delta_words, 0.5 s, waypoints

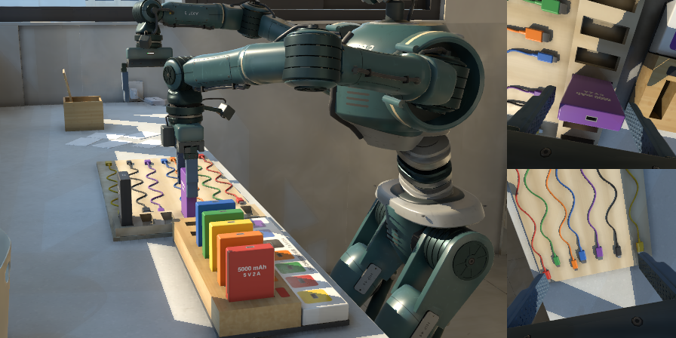R -257 244 1688, 2 99 -11, -96 -1 -27, 110. L -123 343 1227, 1 100 0, 27 0 -96, 86. Base. Camera 431, 0 25 97, 100 -1 0

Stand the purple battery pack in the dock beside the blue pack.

R right 0 L right 0 tipaway 0 close 38 B500500500
